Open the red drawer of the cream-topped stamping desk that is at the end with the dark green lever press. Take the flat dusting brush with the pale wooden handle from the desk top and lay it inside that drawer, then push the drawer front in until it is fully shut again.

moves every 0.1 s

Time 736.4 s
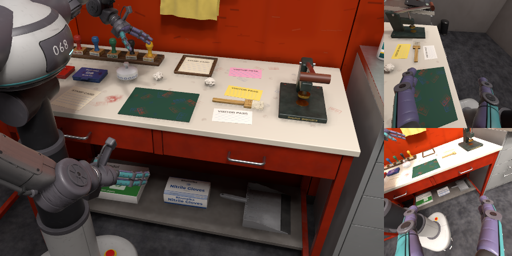C535 R466613376533551579588514455083t500450596i508549597m492549597e418548333 L460604503572552454451490413083t500550596i508451597m492451597e462539507

hold
L506505500501499498500t500496500i500504500m500504500
L515513499504499495500t500493500i500507500m500507500
L526520495507498492500t500490500i500510500m500510500
L536524490511497490500t500489500i500511500m500511500
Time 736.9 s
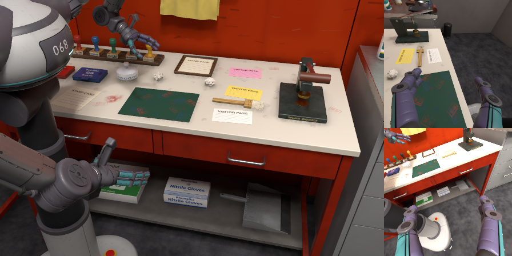C535 R467613376532551579588514455083t500450596i508549597m492549597e418548333 L468610502577549459453501412071t500542596i508459597m492459597e462541508

L542524483513496489500t500491500i500511500m500511500
L543520476515495490500t500493500i500511500m500511500
L543514469516494492500t500494500i500511500m500511500
L541509464517493494500t500495500i500510500m500510500e517505472
L539504461517492495500t500494500i500505500m500505500e518502462
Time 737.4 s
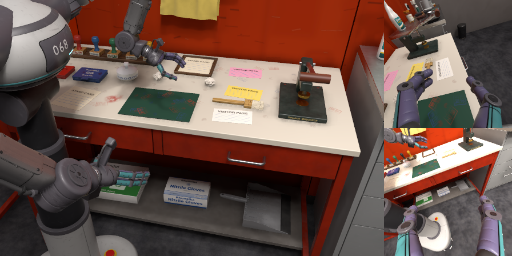C535 R467613376532551579588514455083t500450596i508549597m492549597e418548333 L491618487587545482464534413046t500532596i508475597m492475597e468545501

L537501459517492496500t500493500i500504500m500504500e516499455
L536497458517491497500t500495500i500501500m500501500
L535494457517491498500t500491499i500511498m500511498
L534492457517491499500t500500499i500502500m500502500
L534490458516491499500t500498500
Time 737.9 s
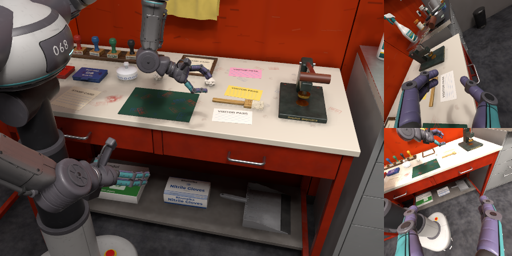C535 R467613376532551579588514455083t500450596i508549597m492549597e418549333 L511616465590543510479561424032t500524596i508481597m492481597e473543475

L534488459516490500500
L533487461516490501500i500498500m500498500
L528488467513492501500t500499500
L523491476510494501500
L515494487507496501500
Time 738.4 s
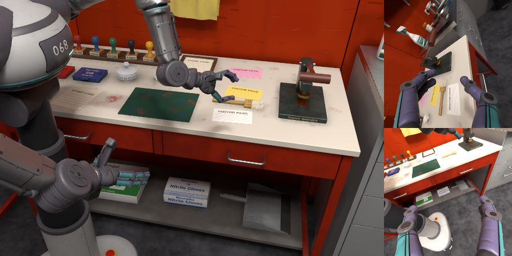C535 R467613376532551579588514455083t500450596i508549597m492549597e418549333 L526610448586539532488578438034t500523596i508478597m492478597e469545455

L506497495
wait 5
L500499501
hold
hold
hold
R500501500 L499501501
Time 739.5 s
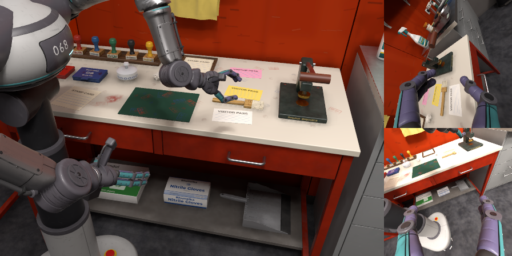C535 R467613376532551579588514455083t500450596i508549597m492549597e418549333 L527610447586539533488579439034t500523596i508478597m492478597e469546454

R500504500e500504500 L499505501e500505501
R499509500e499509500 L500509500e500510501
R499514500e499514500 L500514500e500514500
R500518500e500518500 L500518500e500518500
R500522500e501522500 L500522500e500522500
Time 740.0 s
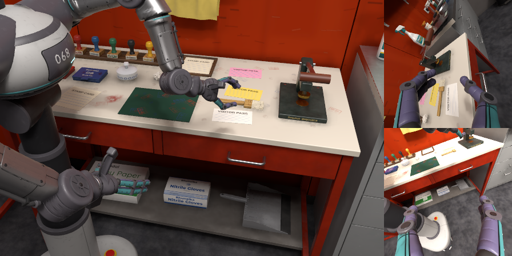C535 R466619376532551579588514455083t500450596i508549597m492549597e418555333 L527616448586539533488578439034t500523596i508478597m492478597e469552454

R500526501e501525500 L500526500e501525500
R500526501e501526499 L500526500e501525499
R500521500e500522500 L500521500e500521500
R500520500e500521500 L499521500e500521500
R500521500e500521500 L499522501e500521500
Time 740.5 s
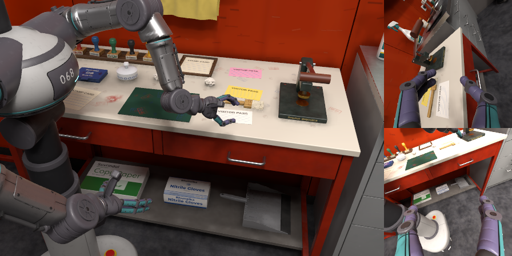C535 R466632376532551579588514455083t500450596i508549597m492549597e418567333 L527629447586539533488578439034t500523596i508478597m492478597e470565454

R500520500e500520500 L500520500e500520500
R500520500e500520500 L500520500e500520500
R499520500e500520500 L500519500e500520500
R500519500e500520500 L500519500e500519500
R500518500e500519500 L500518500e500519500
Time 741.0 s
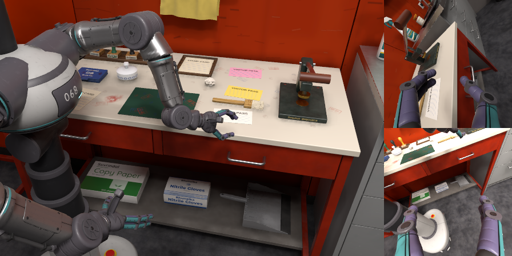C535 R466643376532551579588514455083t500450596i508549597m492549597e419578333 L527640447586539533488578439034t500523596i508478597m492478597e470576454

R500519500e500519500 L499519500e500519500
R500519500e500519500 L499518500e500519500
R500518500e500519500 L500518500e500518500
R499518501e500518500 L500518501e500518500
R499518501e500518500 L500518501e500518500
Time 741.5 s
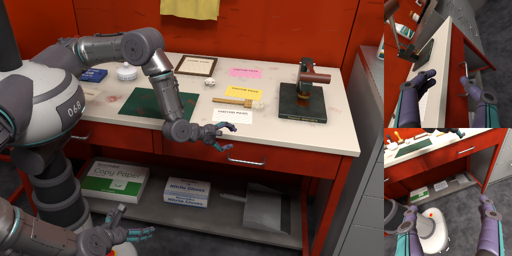C535 R466654376532551579588514455083t500450596i508549597m492549597e419588333 L527650448586539533488578439034t500523596i508478597m492478597e470586454

R500517500e500518500 L500518500e500518500
R500517500e500517500 L500517500e500518500
R500518500e500518500 L500518500e500518500
R500517500e500518500 L500517500e500517500
R500516500e500517500 L500516500e500517500
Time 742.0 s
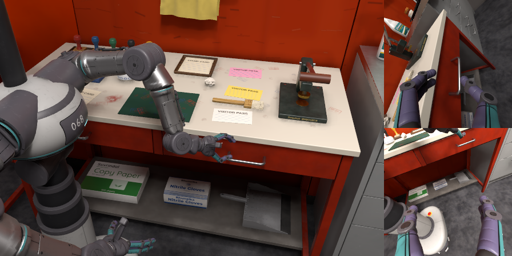C535 R466663376532551579588514455083t500450596i508549597m492549597e419598332 L527660448586539533488578439034t500523596i508478597m492478597e470595454

R500516500e500517500 L499516500e499517500
R500519500e500519500 L499519500e500519500
R500519500e500519500 L500519500e500519500
R500518500e500518500 L500518500e500518501
R499515500e499516501 L500515500e499516501
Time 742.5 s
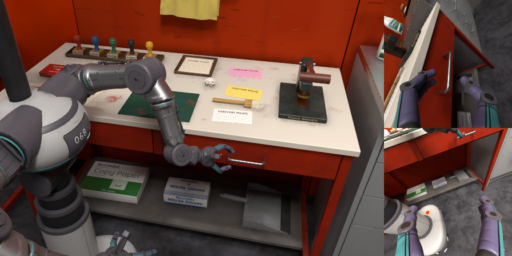C535 R467673376532551579588514455083t500450596i508549597m492549597e419608333 L527669447586539533488578439034t500523596i508478597m492478597e470605454

R499511500e498512501 L500510500e498512501
R500506501e498507500 L500506500
hold
R500500500
hold
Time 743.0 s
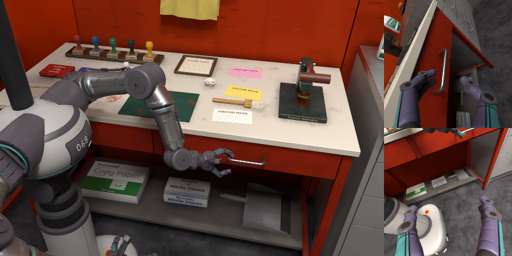C535 R467676376532551579588514455083t500450596i508549597m492549597e418611333 L527672447586539533488578439034t500523596i508478597m492478597e469609454

hold
L507504507t500498500i500501500m500501500
L514509514t500495500i500505500m500505500
L518512518t500489497i500508498m500508498
L519513518t500499500i500501500m500501500
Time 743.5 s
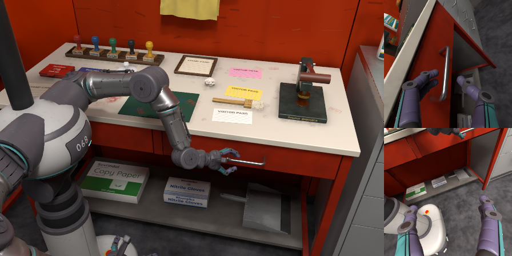C535 R467676376532551579588514455083t500450596i508549597m492549597e418611333 L533676453586539533488579439022t500516595i508483596m492483596e471612457

L517512516t500499500i500501500m500501500
L514509514t500502501
L508505508
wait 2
Lt500499500i500501500m500501500
Lt500495500i500504500m500504500
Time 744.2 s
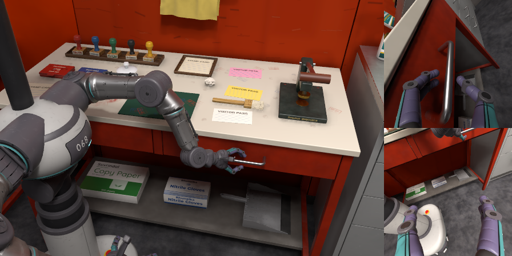C535 R467676376532551579588514455083t500450596i508549597m492549597e418611333 L538680458586539533488578439024t500518596i508483596m492483596e474617460

hold
Lt500495500i500504500m500504500
Lt500495500i500504500m500504500
Lt500496500i500504500m500504500
Lt500495500i500504500m500504500
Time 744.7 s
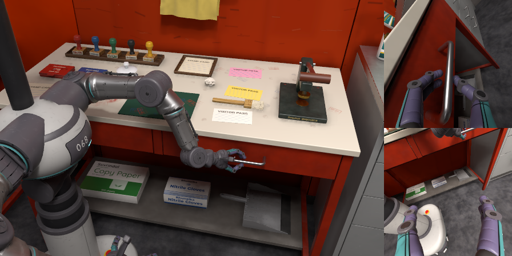C535 R467676376532551579588514455083t500450596i508549597m492549597e418611333 L538680458586539533488579439011t500511596i508488597m492488597e474617460

Lt500495500i500504500m500504500
Lt500495500i500504500m500504500
Lt500495500i500504500m500504500
Lt500496500i500505500m500505500
Lt500501500i500500499m500505500
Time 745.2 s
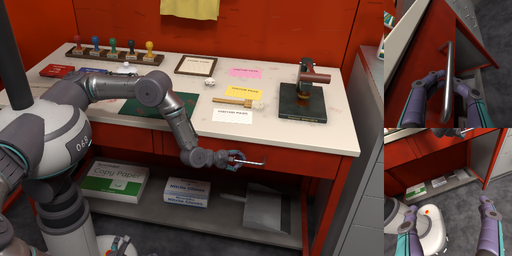C535 R467676376532551579588514455083t500450596i508549597m492549597e418611333 L538680458586539533488579439001t500505596i508492597m492494597e474617460

Lt500501500m500505500
Lt500491495i500508496m500505497
Lt500476483i500520490m500515490
Lt500470471i500528482m500522482
L499499499t500472471i500528480m500521483
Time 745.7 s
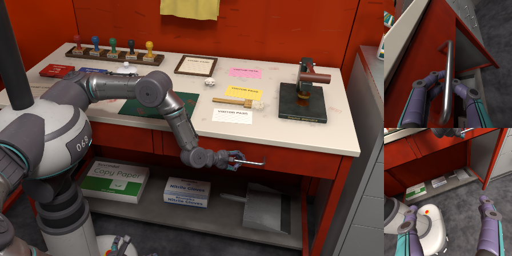C535 R467676376532552579588514455083t500450596i508549597m492549597e418611333 L538680458586539533488578439000t500499593i508495596m492504592e474618460

L498497491t500475472i500529477m500518485
L495495482499501499500t500478476i500525480m500509493
L492494470497501500500
L490494462495501501500i500525480m500509494
L488495454492501502500t500480481i500526480m500512492
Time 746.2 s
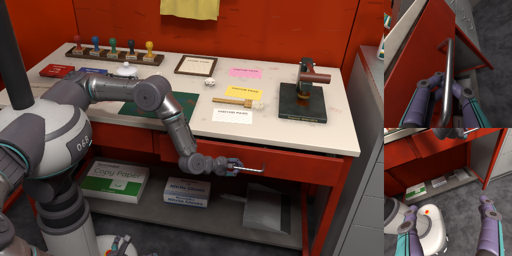C535 R467676376532552579588514455083t500450596i508549597m492549597e418611333 L536681449585541532487576436000t500490587i508501594m492511588e472619456

L487495450490500502500t500481483m500512491
L487495447489500502500i500525480m500512490
L487494447488501502500t500481479i500526479
L487494447488501502500t500480477e494510487
L487494448489501502500t500480476m500510492e495515490
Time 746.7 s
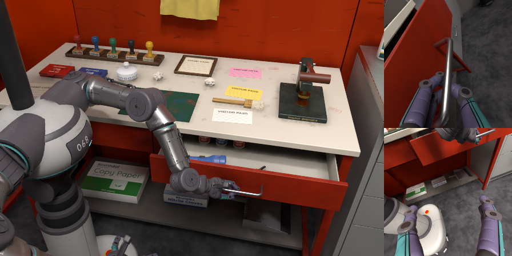C535 R467676376532552579588514455083t500450596i508549597m492549597e418611333 L530682424583550523484561423000t500488589i508502594m492515587e469623447

Re500499500 L488493453490501502500t500481477e493516487
L489493458491501501500t500482479i500525478e491516485
L491493466493500501500m500510490e491515489
L493493475495500501500e492511489
L495492485t500481477e496505494
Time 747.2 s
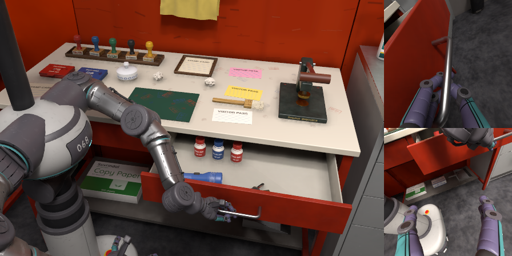C535 R467676376532552579588514455083t500450596i508549597m492549597e418611333 L526682406581556516483549415000t500487589i508503594m492515587e465633441

L497492492m500510491e498499498
Le499495498
Lt500482479
hold
Lt500485482i500520485m500508493
Lt500494495i500508496m500503498
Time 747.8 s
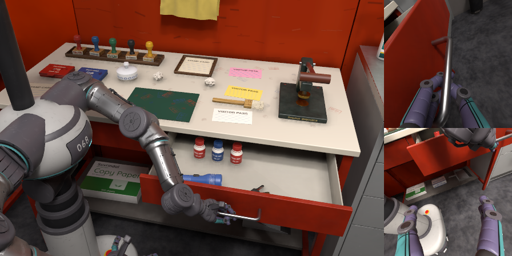C535 R467676376532552579588514455083t500450596i508549597m492549597e418611333 L526682405581556515483549414000t500487589i508503594m492515587e465634441

Lt500500499i500501500m500499500
Lt500500499i500501500
Lt500499499i500501499m500500499
Lt500499499i500502498m500500499
Lt500506502i500498499m500494503
Lt500515504i500493499m500486506
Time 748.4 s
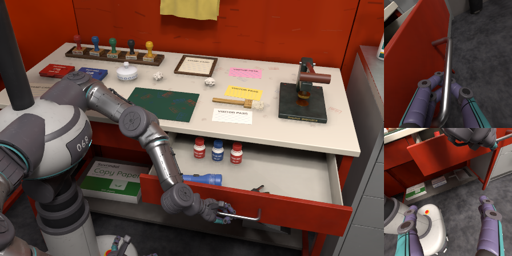C535 R467676376532552579588514455083t500450596i508549597m492549597e418611333 L526682404581556515482549415000t500491590i508499596m492511589e465633441

Lt500523504i500487499m500481508
Lt500531503i500480499m500477508
Lt500530501i500477499m500476507
Lt500519503i500492499m500485503
Lt500505504i500515496m500506496
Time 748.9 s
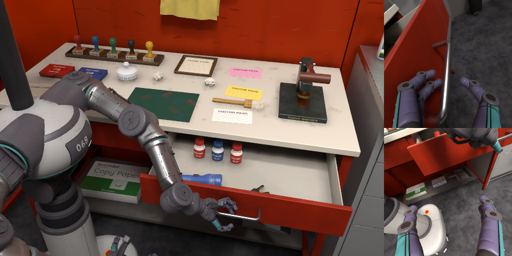C535 R466676376533551579588514455083t500450596i508549597m492549597e418611333 L525680404582556515482549415030t500524595i508479595m492487597e465633440

Lt500519503i500500502m500495500
Lt500513501i500500502
Lt500507499i500495502
Lt500496499
Lt500491499m500498500
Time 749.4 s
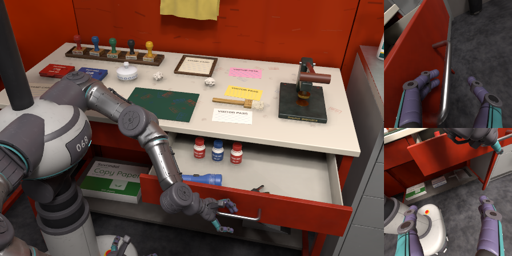C535 R466676376532551579588514455083t500450596i508549597m492549597e418611333 L525680404582556515482549415039t500533596i508482597m492483597e465633441

Lt500489500
Lt500489500
Lt500491498i500507498m500507498
Lt500476491i500520493m500519493
Lt500499500i500499500m500499500
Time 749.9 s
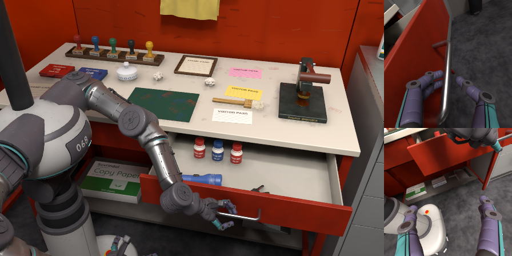C535 R467676376532551579588514455083t500450596i508549597m492549597e418611333 L525680404582556515482549415009t500512593i508490595m492493594e465633441

Lt500499501i500499501m500500501
Lt500508503i500492502m500489503
Lt500503501
L499498500t500502501i500496501
L491492497t500505500i500495500m500494500
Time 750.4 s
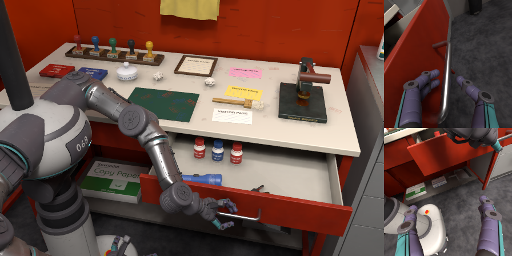C535 R467676376532551579588514455083t500450596i508549597m492549597e418611333 L525680403582556515482549415024t500518596i508483597m492483597e465632441

L484484495499500501500t500504500e505482506
L482471497498499503500t500503500i500497500e508475510
L486459501497498506500
L492453508496498508500
L497454517495498509500
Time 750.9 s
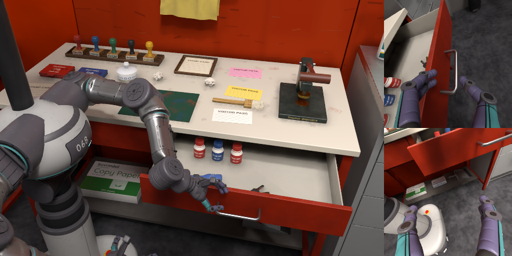C535 R466676376532551579588514455083t500450596i508549597m492549597e418611333 L518661404576564514480542412031t500521596i508479597m492479596e468617447

L502463530495498509500
L506473542496498508500
L509483548497499507500
L510489551497499506500
L510492552497498505500
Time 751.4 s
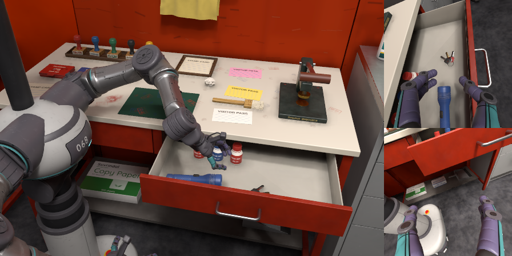C535 R467676376532551579588514455083t500450596i508549597m492549597e418611333 L521650428566574510478533408031t500521596i508479597m492479596e472605470

L510494552497498505500
L510495551498499505500
L510495551498499505500
L511495551498499504500
L511495552498499505500
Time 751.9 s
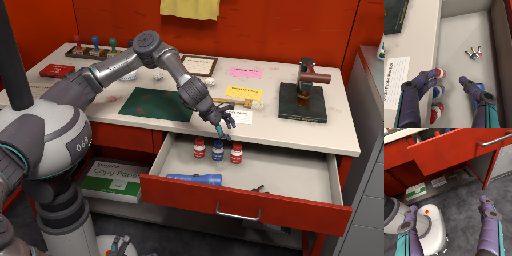C535 R467676376532551579588514455083t500450596i508549597m492549597e418611333 L527647456559580508477527406031t500521596i508479597m492479596e469604494

L510495552497499505500
L510495552497498505500
L510495551498498504500
L510494551498499504500
L510495552498499505500
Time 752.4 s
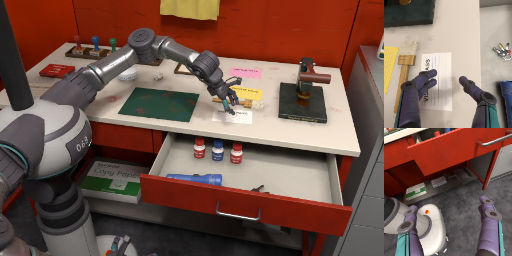C535 R466676376532551579588514455083t500450596i508549597m492549597e418611333 L532645483552585505477520405031t500521596i508479597m492479596e463607509

L511495551498499505500
L510495549498499505500
L509495545498499504500
L507496535498499503500
L505498524
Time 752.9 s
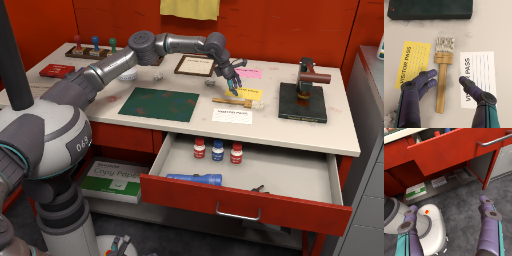C535 R467676376532551579588514455083t500450596i508549597m492549597e418611333 L536643506545589503478514404031t500521596i508479597m492479596e462610512

L502498513500500501500
L501499507500500501500
hold
hold
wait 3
L500499499
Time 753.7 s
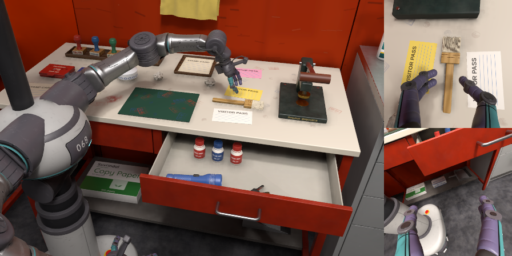C535 R467676376532551579588514455083t500450596i508549597m492549597e418611333 L537643509544590503478514404031t500521596i508479597m492479596e463611511

hold
hold
hold
L502510500
L505521500
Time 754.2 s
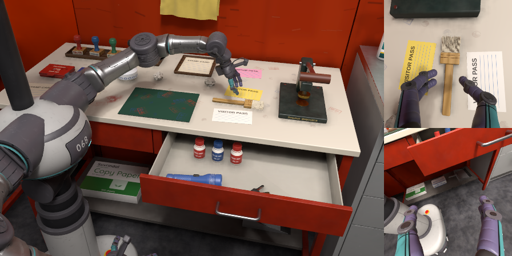C535 R466676376532551579588514455083t500450596i508549597m492549597e418611333 L538645509544590503478514404031t500521596i508479597m492479596e463612511

L506526500
L505525500
L503521500
L502516500
L501509500
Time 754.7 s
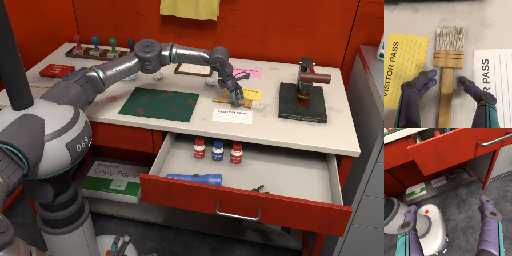C535 R466676376532551579588514455083t500450596i508549597m492549597e418611333 L540656508544590503478514404030t500521595i508479597m492479596e465617510

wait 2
Lt500500501i500502500m500501500
Lt500496501i500505500m500504500
hold
Lt500496500i500505500m500504500
Lt500495500i500505500m500504500
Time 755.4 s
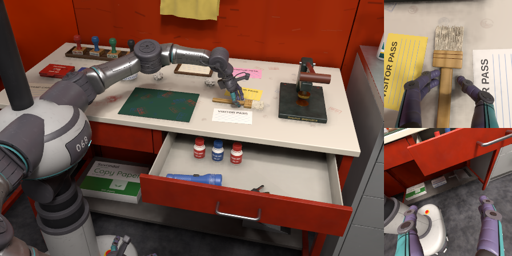C535 R466676376532551579588514455083t500450596i508549597m492549597e418611333 L540656508544590502478513403023t500518596i508484597m492483596e465617510

Lt500495500i500505500m500504500
Li500505500m500504500
Lt500496500i500505500m500504500
Li500499500m500504500
Lt500501500i500499500m500505500
Lt500496498i500505498m500503499
Lt500489496i500511496m500507497
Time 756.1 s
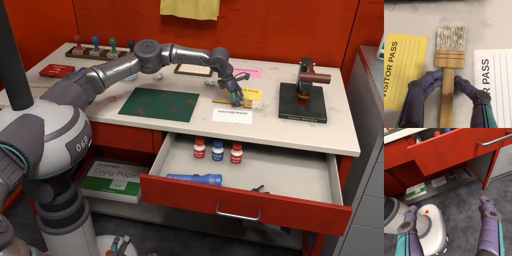C535 R466676376532551579588514455083t500450596i508549597m492549597e418611333 L540656508544590502478514404015t500514596i508488597m492488597e465617510

L499501501t500482492i500514494m500512494
Lt500482492i500513495m500513495
L500500501
L500496500
L499490499t500484492m500513494
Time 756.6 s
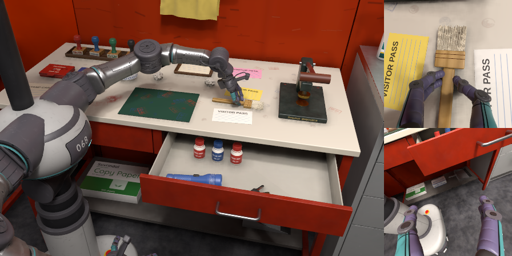C535 R467676376532551579588514455083t500450596i508549597m492549597e418611333 L540656509544590503478514404012t500512595i508490596m492488597e465617510

L496483497t500490496i500508497m500510496
L494479494
L492479492
L492482491
L495489495
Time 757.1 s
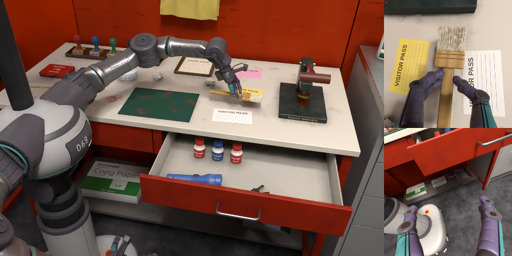C535 R467676376532551579588514455083t500450596i508549597m492549597e418611333 L537646505544590503478514404012t500512595i508490597m492487597e463612512

L498496498
hold
hold
L500500488500499500500
L499499474
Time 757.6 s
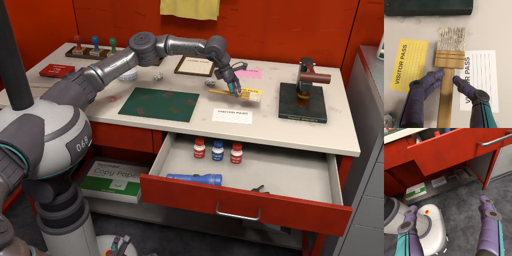C535 R467676376532551579588514455083t500450596i508549597m492549597e418611333 L536646503544590503478514403012t500512595i508490597m492487597e463611511

L499498462500498500500
L499498454500498500500
L499498448500498500500
L498498447500498500500m500511495
L498498447500497500500
